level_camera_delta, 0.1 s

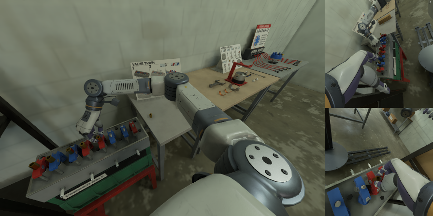R -291 419 287, 1 100 0, -40 1 -92, 3, tips 14 33 124, 16 59 126, 6 44 65, -10 40 58, -21 40 53. L -449 220 9, 0 100 1, -50 1 -87, 96, tips 15 12 123, 21 -106 124, 4 -106 125, -13 -107 122, -28 -104 102. Base. Head -40 40. Camera 540, 0 65 76, 100 0 0

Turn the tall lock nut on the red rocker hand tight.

R500500501500551501497t507528489i504473487m500500497r500500500l500500499 L500500499500500500500 B500500500
